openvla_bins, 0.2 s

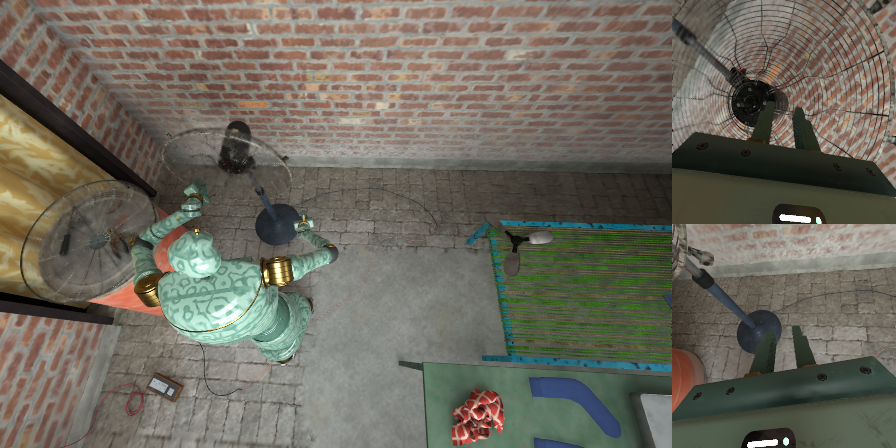R -198 -39 1806, -10 -40 91, 98 -20 3, 24. L -667 -201 1461, -13 -67 74, -48 -61 -63, 26. Base. Camera 2359, -4 -40 -91

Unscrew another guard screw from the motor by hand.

128 128 128 128 128 128 55 141 116 140 140 104 135 61 128 128 128
